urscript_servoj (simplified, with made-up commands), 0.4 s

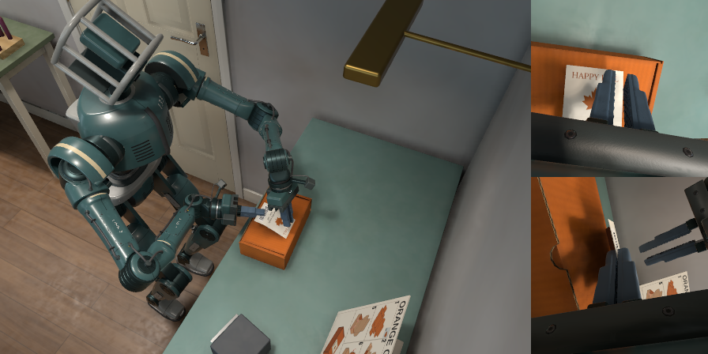R joints 66 26 -111 117 -33 -76 17, 461 20 912, 91 40 -11, 11 1 99, 0. L joints 65 14 -57 85 54 -92 58, 557 15 942, 29 -22 -93, 0 -97 23, 11. Torso joints 378. Base. Camera 867 -660 2061, -31 55 -78, 89 46 -3
right: servoj([1.1458, 0.4498, -1.9422, 2.0451, -0.5760, -1.3223, 0.2975])
right: rq_move(254)
left: servoj([1.1344, 0.2512, -0.9919, 1.4804, 0.9427, -1.5986, 1.0098])
left: rq_move(230)
set_torso([0.378])
set_base([0.000, 0.000, 0.0000])

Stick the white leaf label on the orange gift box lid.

right: servoj([1.1164, 0.4358, -1.9798, 1.9960, -0.6265, -1.3209, 0.3438])
left: servoj([1.0732, 0.2608, -1.0190, 1.4892, 0.9025, -1.5420, 1.0123])
set_torso([0.377])
set_base([0.000, 0.000, 0.0001])
